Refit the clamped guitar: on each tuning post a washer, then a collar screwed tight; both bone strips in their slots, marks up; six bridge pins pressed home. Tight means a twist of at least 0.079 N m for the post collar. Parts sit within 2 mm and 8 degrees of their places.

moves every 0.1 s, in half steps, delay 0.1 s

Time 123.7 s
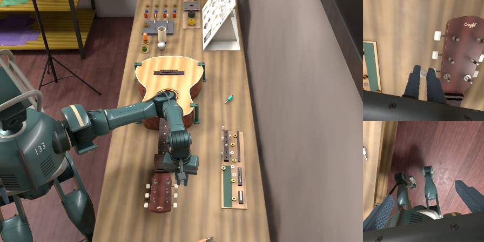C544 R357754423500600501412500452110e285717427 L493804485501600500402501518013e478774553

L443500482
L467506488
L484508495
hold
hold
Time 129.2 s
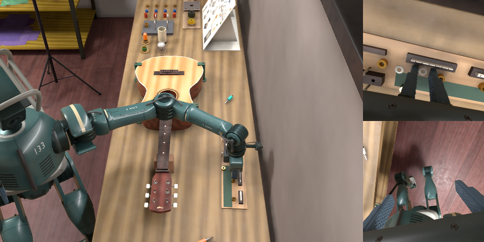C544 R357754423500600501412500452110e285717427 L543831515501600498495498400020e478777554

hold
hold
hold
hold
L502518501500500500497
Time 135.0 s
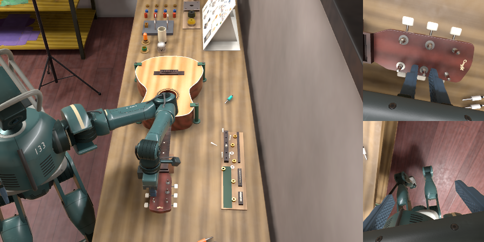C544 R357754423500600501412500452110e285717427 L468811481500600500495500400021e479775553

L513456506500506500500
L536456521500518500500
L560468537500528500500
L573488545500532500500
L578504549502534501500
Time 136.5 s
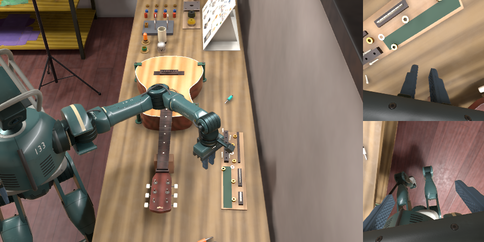C544 R357754423500600501412500452110e285717427 L517811511500600500427500432021e472775567

L576526545501536498500
L576526545501536498500
L570526543500534500500
L556526534500528500500
L537522520501520498500
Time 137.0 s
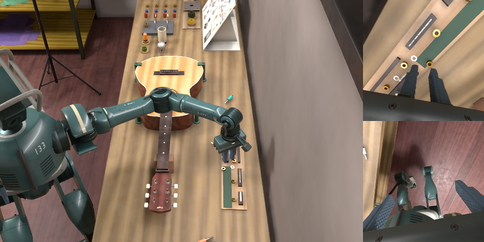C544 R357754423500600501412500452110e285717427 L537818523500600500409499458021e475776562

L519516508501512498500
L508508503
hold
hold
hold
L499514494498500499500
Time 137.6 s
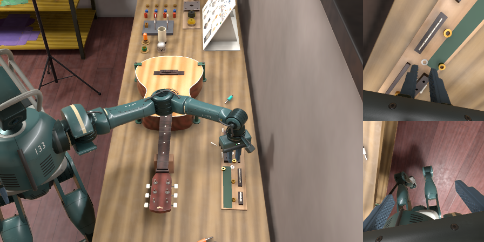C544 R357754423500600501412500452110e285717427 L542821526500600500406500467021e476776559

L498530492
L499540494498500499500
L499542497
L500534500
L500524500
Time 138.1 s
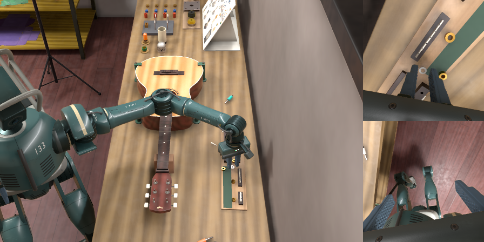C544 R357754423500600501412500452110e285717427 L542830524501600499406501467021e475777560

L500518500
L500516500
L500518500
hold
hold
L500518500502500501489
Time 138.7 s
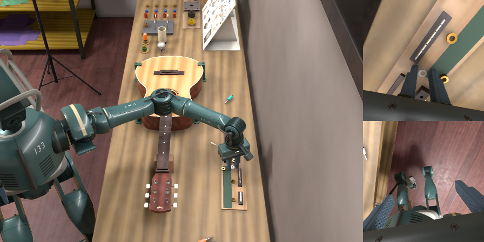C544 R357754423500600501412500452110e285717427 L542831524501600499406501467021e476777560

hold
hold
hold
hold
hold
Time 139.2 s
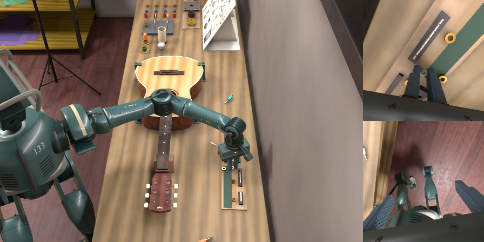C544 R357754423500600501412500452110e285717427 L542831524500600499406500467013e476777560

L503498502
L502474501503500499500
L491440492
L475420479
L454432458
L436456441
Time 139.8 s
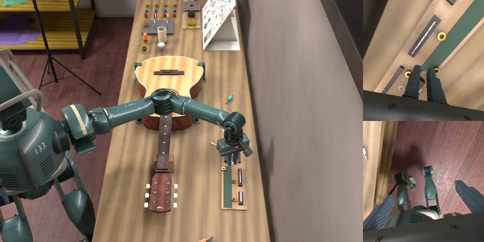C544 R357754423500600501412500452110e285717427 L540821522501600500406501467013e475776561

L425470432
L422472430
L422474430
L422476430
L420476429
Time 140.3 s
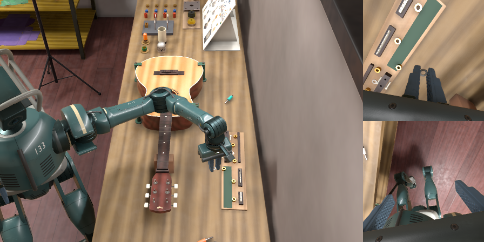C544 R357754423500600501412500452110e285717427 L521812505501600500406501467013e475776562

L420476429
L422476430499500502500
L420478429
Re500500500 L422480430e516494453
L423484431
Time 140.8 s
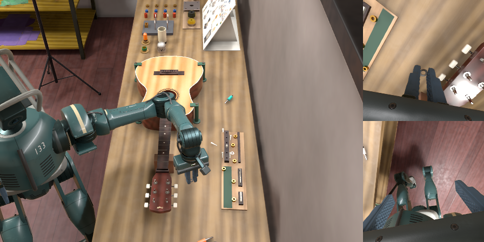C544 R357754423500600501412500452110e285717427 L499805487501600500406501467013e478776554

L428488434
L437496442
L454504458
L470508476
L488506490
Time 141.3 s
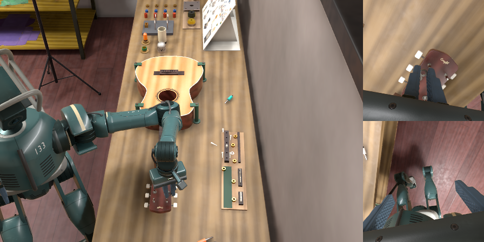C544 R357754423500600501412500452110e285717427 L482803471501600501406501467013e482775541

hold
L500502500
hold
L500502500
L500508500
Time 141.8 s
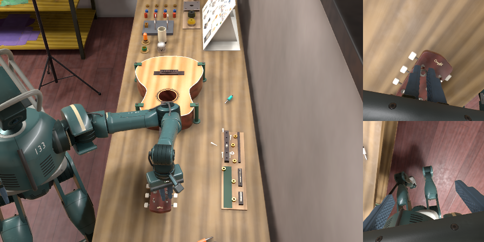C544 R357754423500600501412500452110e285717427 L480804470500600500406500467013e482775540

L500518500
L502524501
L502524501
L500524500
L500520500
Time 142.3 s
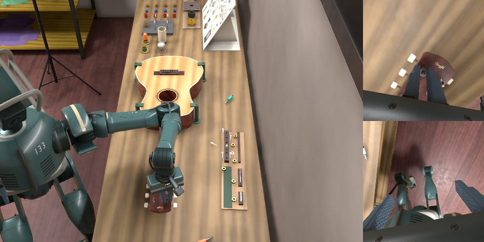C544 R357754423500600501412500452110e285717427 L480808470500600501406500467013e482776541

hold
hold
hold
L501500498498500499510
L501500498498500499506
